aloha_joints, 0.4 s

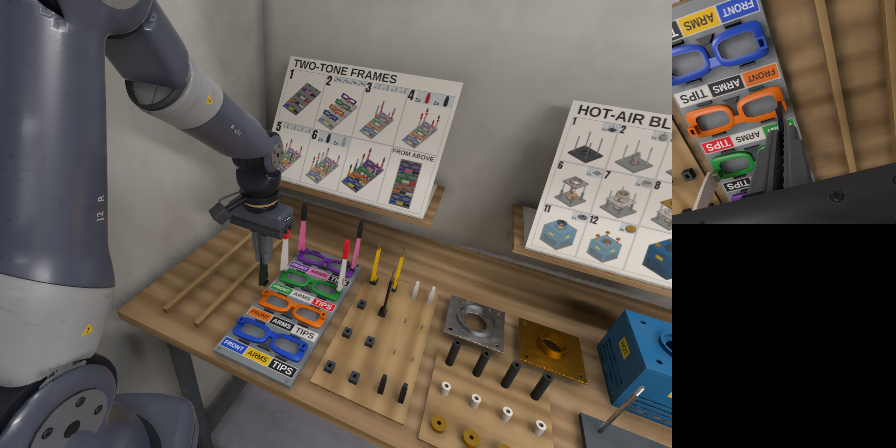R joints 31 30 98 0 51 3, 404 -209 119, 0 0 -100, 56 83 0, 4. Torso joints 494. Camera -154 -221 568, 81 -19 -55, -18 -98 8
[0.546, 0.521, 1.717, -0.002, 0.899, 0.048, 0.04, 0.494]

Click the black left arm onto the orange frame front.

[0.544, 0.537, 1.723, -0.001, 0.874, 0.049, 0.00, 0.494]
